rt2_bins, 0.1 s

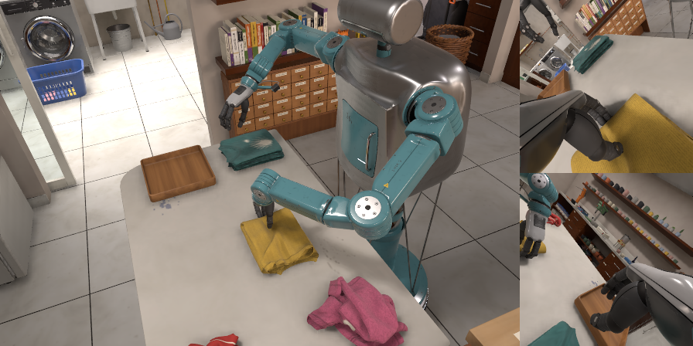R 461 -274 182, 27 12 -96, 88 37 29, 39, tips 15 20 124, 21 74 125, 4 74 125. L 477 44 18, 0 11 -99, 1 99 11, 44, tips 15 -17 124, 21 -75 125, 4 -76 125. Base. Camera 758 908 899, -24 -76 -61, -93 35 -7

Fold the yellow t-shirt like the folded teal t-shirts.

0 128 128 128 128 128 128 151 128 128 128 128 128 128 128 128 128 128 128 128 128 128 128 210 128 123 127 128 131 127 128 130 128 128 128 128
